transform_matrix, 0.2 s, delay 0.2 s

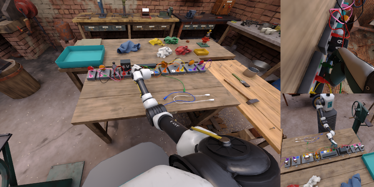R 757 -310 852, 67 -56 -49, 65 76 0, 1, tips 17 35 105, 18 57 108, 6 45 63, -10 43 56, -22 42 51. Base. Camera 100 -34 1391, 57 -27 -77, -39 -92 3
matrix: -0.376 0.645 0.665 0.757 0.313 0.764 -0.564 -0.310 -0.872 -0.004 -0.489 0.852; gripper: 0.001; thumb: 0.017 0.035 0.105; index: 0.018 0.057 0.108; middle: 0.006 0.045 0.063; ring: -0.010 0.043 0.056; little: -0.022 0.042 0.051
base: 0.000 0.000 0.000

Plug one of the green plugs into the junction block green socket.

matrix: -0.383 0.645 0.662 0.756 0.312 0.764 -0.564 -0.310 -0.869 -0.010 -0.494 0.838; gripper: 0.000; thumb: 0.020 0.052 0.096; index: 0.022 0.039 0.097; ring: -0.010 0.044 0.055; little: -0.022 0.042 0.052
